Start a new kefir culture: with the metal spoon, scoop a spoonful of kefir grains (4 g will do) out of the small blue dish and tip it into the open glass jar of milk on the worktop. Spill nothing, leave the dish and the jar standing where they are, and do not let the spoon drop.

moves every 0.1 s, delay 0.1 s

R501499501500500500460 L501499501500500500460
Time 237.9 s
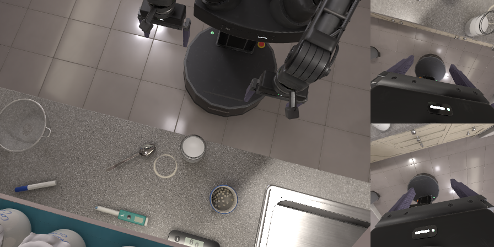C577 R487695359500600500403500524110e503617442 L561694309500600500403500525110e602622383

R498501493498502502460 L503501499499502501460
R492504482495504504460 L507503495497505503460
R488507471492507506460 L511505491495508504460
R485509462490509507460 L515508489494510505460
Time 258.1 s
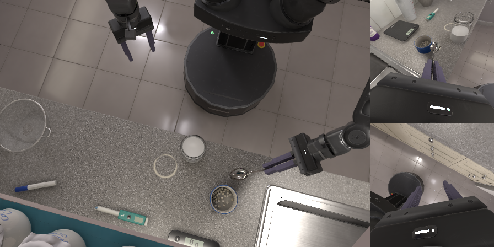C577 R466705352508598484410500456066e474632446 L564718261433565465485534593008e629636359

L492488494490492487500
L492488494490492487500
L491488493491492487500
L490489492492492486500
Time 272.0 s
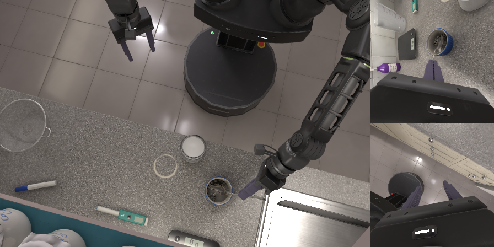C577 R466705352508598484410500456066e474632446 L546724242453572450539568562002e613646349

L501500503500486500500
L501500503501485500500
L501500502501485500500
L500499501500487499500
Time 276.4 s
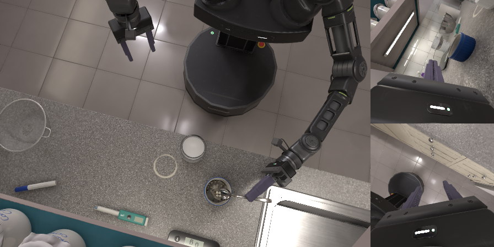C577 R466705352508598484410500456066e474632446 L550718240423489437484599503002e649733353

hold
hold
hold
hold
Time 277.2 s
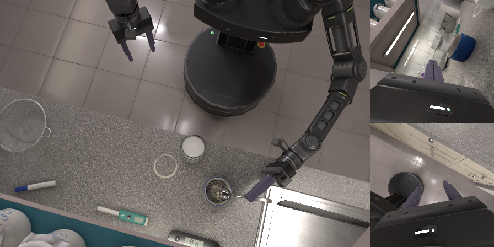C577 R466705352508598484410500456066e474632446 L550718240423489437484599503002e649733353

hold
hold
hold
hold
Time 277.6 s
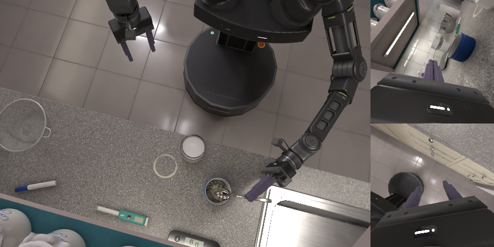C577 R466705352508598484410500456066e474632446 L550718240423489437484599503002e649733353

hold
hold
L497495506500502501500
L493490512500504501500
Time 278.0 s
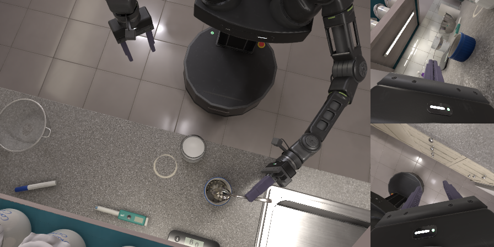C577 R466705352508598484410500456066e474632446 L550718240423489437484599503002e649733353

L489485517500506501500
L487483520500507501500
L483482525500509500500
L480484529500510500500
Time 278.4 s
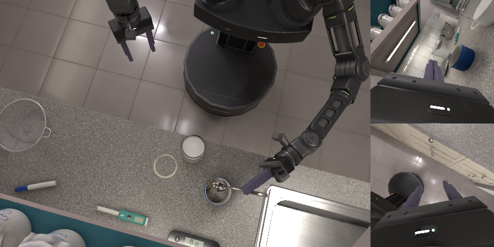C577 R467705352508598484410500456066e474632446 L545712246418488444482598504002e651730352

L477490533500511500500
L476496534500511500500
L477500531499511498500
L480502526497509495500
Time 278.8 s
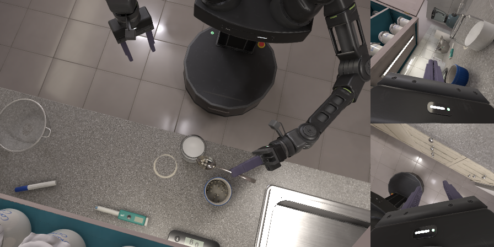C577 R466705352508598484410500456066e474632446 L535708260410488458484598507002e652728351

L486503519496506493500
L492502513496504493500
L497501506498502496500
hold
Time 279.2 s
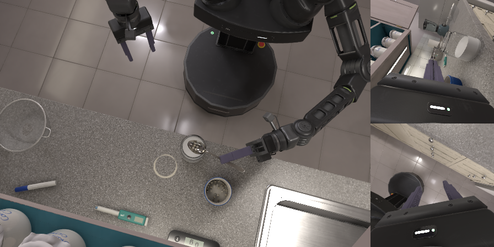C577 R466705352508598484410500456066e474632446 L528709269406495468494600504002e653724349

hold
L501499501500500500500
L501498501499500499500
L501493500496500493500
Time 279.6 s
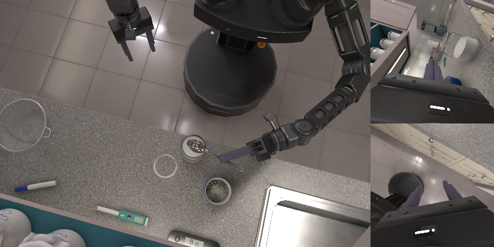C577 R466705352508598484410500456066e474632446 L528710269405496468495600503002e653723349

L501488500493500486500
L500486501492500483500
L499486502491500484500
L499486502491500484500e500448494
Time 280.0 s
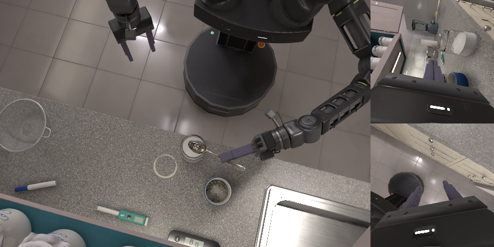C577 R467705352508598484410500456066e474632446 L528705269406512468516599492002e657706345

L498487502491500483500
L496488504492500483500
L494489505492500484500
L492488505491500484500
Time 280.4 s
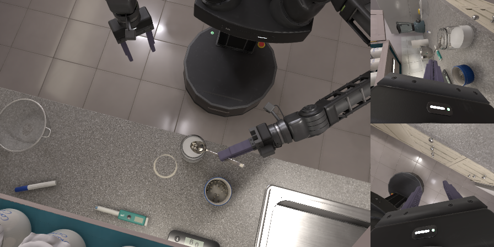C577 R466705352508598484410500456066e474632446 L526699270413533464542588478002e654676344

L491487506491500484500
L490487507492500483500
L490488507492500483500
L489489507491500484500
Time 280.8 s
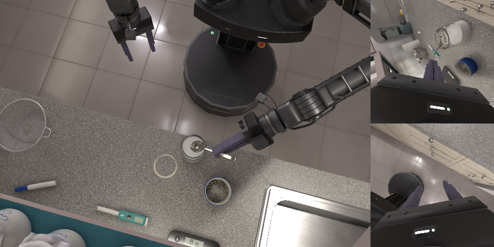C577 R466705352508598484410500456066e474632446 L521694272423550459563571467002e643655348

L489490507491500484500
L489491507492500485500
L491492507493500487500
L495495504496500492500
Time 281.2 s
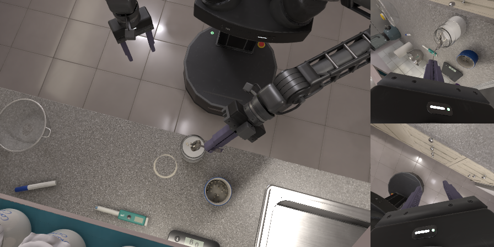C577 R466705352508598484410500456066e474632446 L517691275434559453575552460002e635646351

L499498502
hold
hold
hold
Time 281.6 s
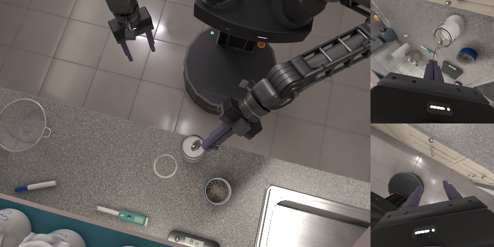C577 R466705352508598484410500456066e474632446 L516690275437561452578548459002e631644352

hold
hold
hold
hold
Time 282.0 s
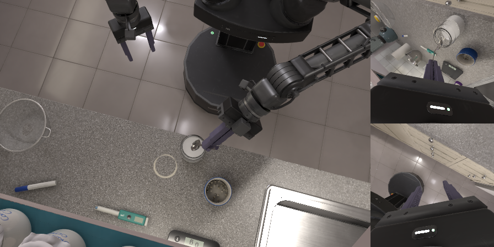C577 R466705352508598484410500456066e474632446 L516690275437561452578548459002e631644352

L505488499503494503500
L510479495507488506500
L517483488510485507500
L522492480512483508500
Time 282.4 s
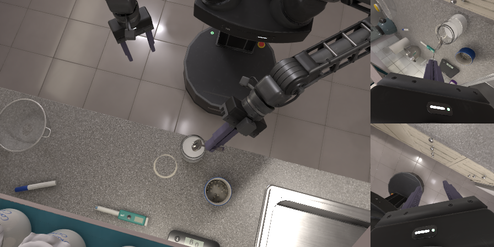C577 R466705352508598484410500456066e474632446 L519685272440562449579557476002e631641354

L525500475514482508500
L526505475515482508500
L525510477515483508500
L524513479515484508500
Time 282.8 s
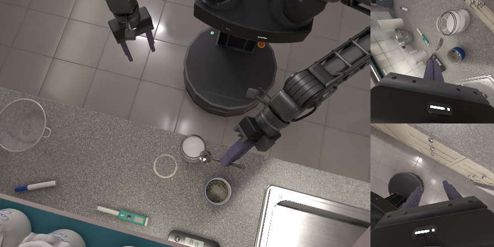C577 R466705352508598484410500456066e474632446 L529686263446566448574567507002e631642353

L522516480516484508500
L521518481518485507500
L520519482518486507500
L520520482518486507500
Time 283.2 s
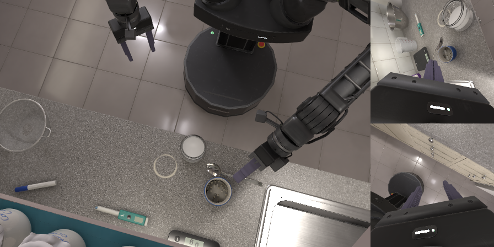C577 R466705352508598484410500456066e474632446 L538694253450573454560568542002e630648349

L519522484518488506500
L516524486516490505500
L510526491511493504500
L505524497505497502500e501517492
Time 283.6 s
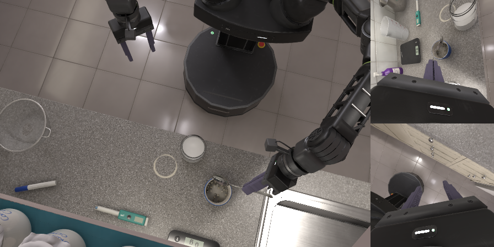C577 R466705352508598484410500456066e474632446 L546706246450579466544558569002e625659341

L503514500e503510496
hold
L501498501500500500500
hold
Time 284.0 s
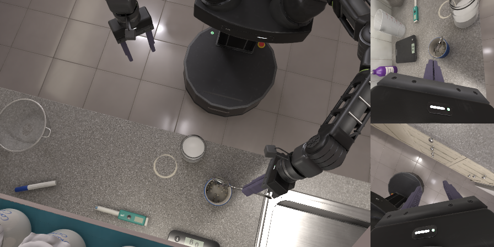C577 R466705352508598484410500456066e474632446 L547710246450579466543557570002e626662340

hold
L501505497500499499500
L501511493500498498500
L501515494500497498500
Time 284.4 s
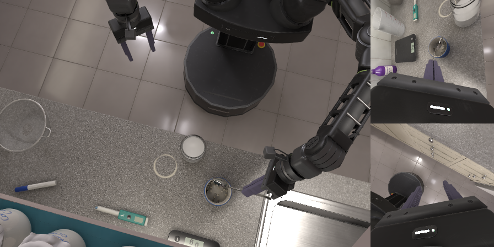C577 R466705352508598484410500456066e474632446 L547712244451580466543556570002e625662340

L501516497500496497500
L501516500500496497500
L501515502500497498500
L501512503
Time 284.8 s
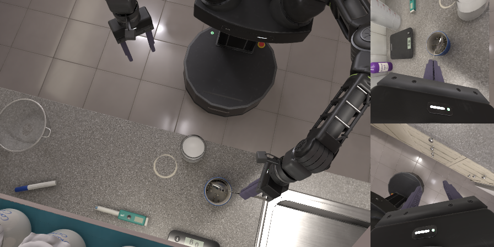C577 R466705352508598484410500456066e474632446 L547719243456582464542554573002e623664339

L501508502
L501507502500500499500
L500505502500499499500
L499502501499495500500
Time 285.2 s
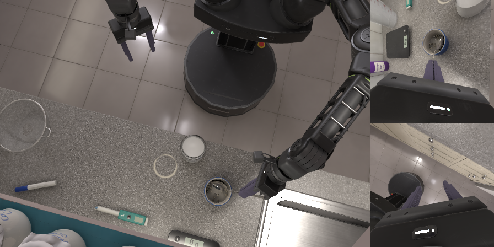C577 R466705352508598484410500456066e474632446 L546724243457583463541554574002e623664339

L500500501498491500500
L500500501498490499500
L500500501498490499500
L500500501498489499500
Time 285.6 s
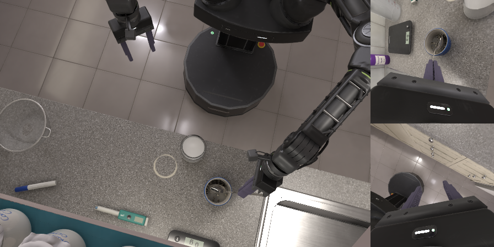C577 R466705352508598484410500456066e474632446 L546724243463581455530556577002e623659341

L500500501498489499500
L500499501498489498500
L501499501498489498500
L501500501498490498500
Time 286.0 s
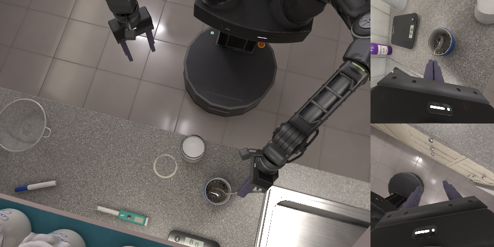C577 R466705352508598484410500456066e474632446 L546724243471580448519558579002e620655343

L501499501498490499500
L501499500498489498500
L500499500497490498500
L502500503494493498500
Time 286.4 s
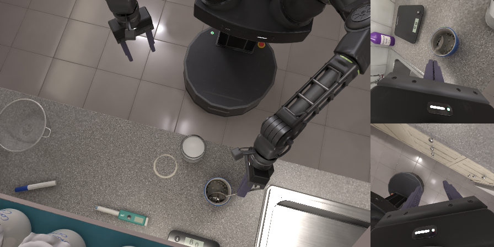C577 R466705352508598484410500456066e474632446 L546724243481579441507561579002e614651345

L503500506491497498500
L502500502492504498500
L499499497496510498500
L498499494497513498500
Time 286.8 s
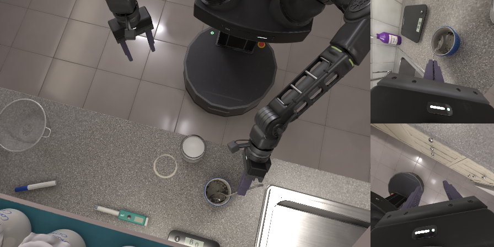C577 R466705352508598484410500456066e474632446 L546724244482572433509569572002e612646348

L498499494497513499500e515507494
L499499495497513499500
L499500494496513499500
L498500494496513499500
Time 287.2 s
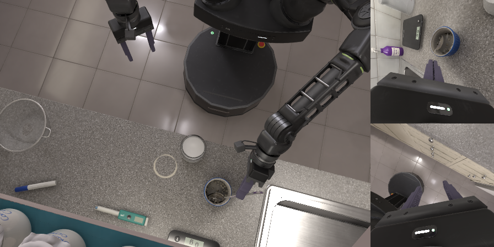C577 R466705352508598484410500456066e474632446 L545724241470569435525572565002e618649346

L498499495496513499500
L499499497493511500500
L501498499490508501500
L501498501490506501500
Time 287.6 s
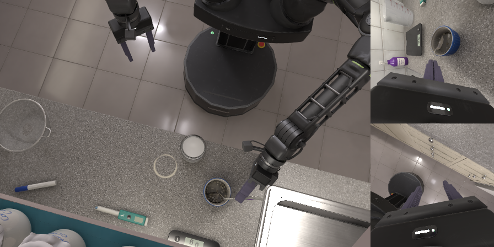C577 R466705352508598484410500456066e474632446 L544724239458563435535577553002e624652344

L501497501491505501500e497493505
L501498501492506501500
L500499502492507500500e520512495
L500497502490507500500
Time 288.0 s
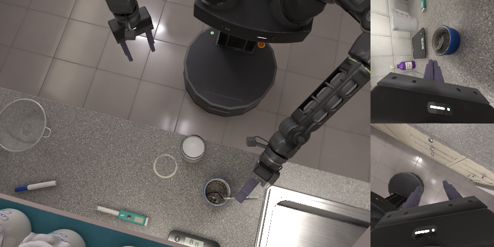C577 R466705352508598484410500456066e474632446 L544723239451553431540584537002e627652346

L501494500488507501500
L501494499488508502500
L502497499489508505500
L504501500489507509500
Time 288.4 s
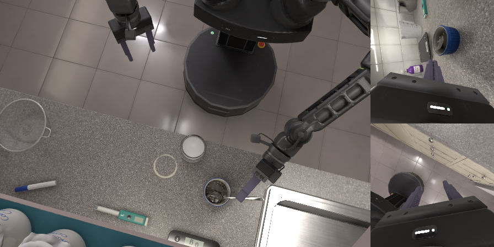C577 R466705352508598484410500456066e474632446 L544722239443542429541589520002e639662343

L507501499489506512500e537577498
Re501500499 L508501498490506513500e529580504
L506503499493504513500e517573508
L505505500496501514500e507566510
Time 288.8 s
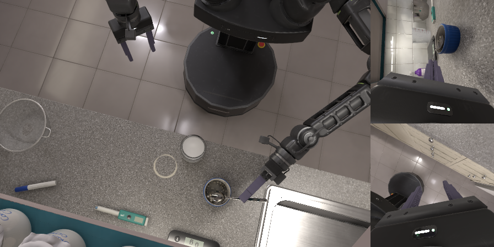C577 R467704352508598484410500456066e474632446 L547723238431519430524597503002e655698343

L504506501497501515500
L503505501498501515500
L503501500499500513500
L502496502500500511500
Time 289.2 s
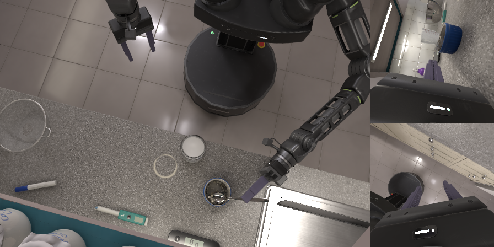C577 R467705352508598484410500456066e474632446 L548725238428504431505600501002e655717347

L501490505501500510500
L501487507501500510500
L501485507500500510500
L502486505500500509500
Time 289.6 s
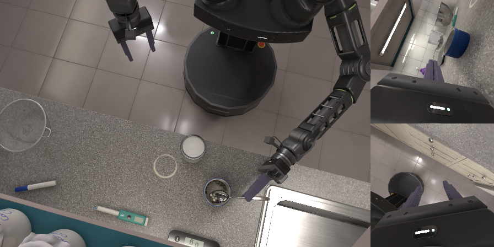C577 R467705352508598484410500456066e474632446 L549721240428493430489599502002e653727351

L501491503500500506500
hold
hold
hold
